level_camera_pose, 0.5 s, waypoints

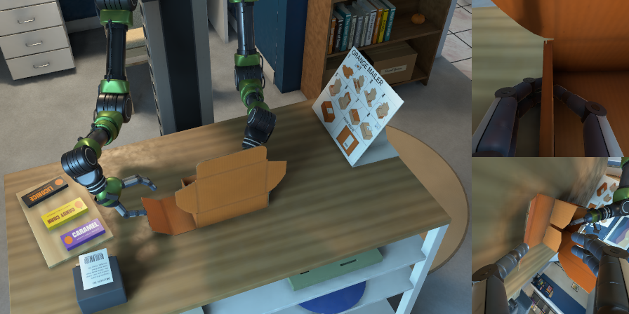R -290 1151 1009, 83 52 21, 35 -76 54, 66, tips 0 -43 145, 12 40 147, -12 40 147. L 60 1219 1086, 29 70 -65, -95 12 -29, 3, tips 0 10 143, 12 -12 145, -12 -9 144. Base. Camera 1241, -1 70 72, 100 2 0
R428788502583552521535424554066t500500500i500500500m500500500 L515805521529570435405512471003t500500500i500500500m500500500 B500500500

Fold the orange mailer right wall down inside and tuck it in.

R435784505583550523532422554060t500506501 L514806521530569433405512471000t500477487i500520491m500515493
